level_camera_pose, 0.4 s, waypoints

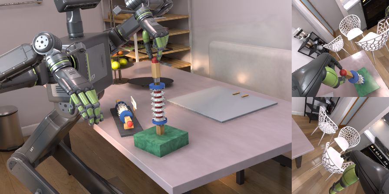R -199 337 950, 0 100 0, 76 1 -65, 96, tips 15 -12 123, 21 106 124, 4 106 125, -13 107 122, -28 104 102. L 11 253 1277, -1 100 0, -65 0 76, 12, tips 15 -28 124, 15 -66 125, 6 -44 64, -10 -40 58, -22 -40 52. Base. Camera 604, -2 30 95, 100 8 0
R450584488500600500576501435096t500500500i500500500m500500500r500500500l500500500 L503563569499600500435500576012t500500500i500500500m500500500r500500500l500500500 B500500500

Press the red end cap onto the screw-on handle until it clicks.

L503557570499600500435499576023t500508500i500494500m500501509r500500507l500500503
